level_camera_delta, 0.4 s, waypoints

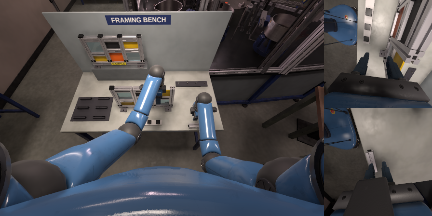R 222 806 399, 0 100 3, -2 -3 100, 24. L -23 699 474, 1 100 -1, -1 1 100, 50. Base. Camera 909, 0 86 50, 100 0 0

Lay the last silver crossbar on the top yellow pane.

R523535473496501500534 L430584424500500500500 B500500500
